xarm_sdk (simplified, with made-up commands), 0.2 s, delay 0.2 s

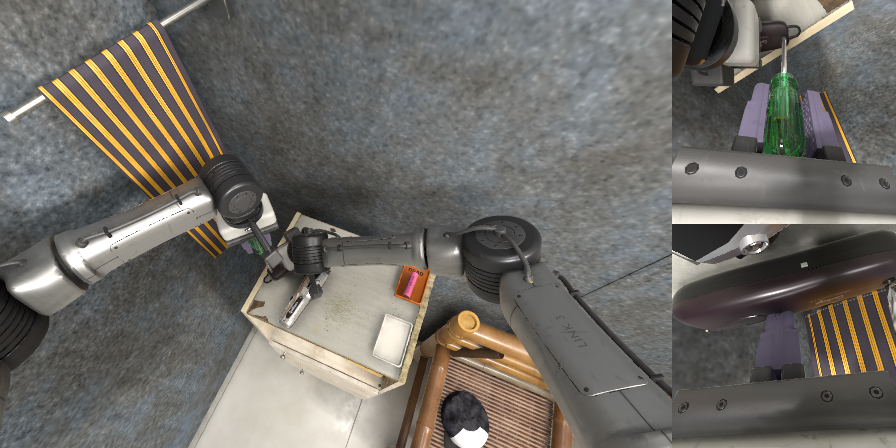R 588 31 53, 53 24 -82, -41 91 0, 0. L 544 92 196, -1 -1 -100, -24 97 0, 28. Base. Head -10 60. Camera 226 -11 768, 49 -9 -87, -17 -98 0
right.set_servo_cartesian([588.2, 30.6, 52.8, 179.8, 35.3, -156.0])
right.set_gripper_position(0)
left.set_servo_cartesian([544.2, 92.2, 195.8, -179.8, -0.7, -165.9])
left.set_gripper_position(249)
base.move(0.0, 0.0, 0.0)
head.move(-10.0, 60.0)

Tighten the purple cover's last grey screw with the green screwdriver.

right.set_servo_cartesian([586.9, 29.6, 49.6, 179.9, 35.1, -156.0])
left.set_servo_cartesian([543.0, 90.1, 190.7, -179.9, 0.0, -221.0])
left.set_gripper_position(0)
